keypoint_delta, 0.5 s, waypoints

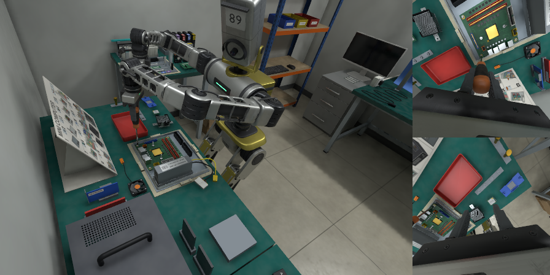R -246 557 1032, 0 100 0, -4 0 100, 52. L -220 583 783, 0 100 0, -10 0 -99, 28. Base. Camera 777, 8 64 76, 99 -13 0

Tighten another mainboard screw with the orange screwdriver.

R500500500 L501500500533500524463500476 B500500500
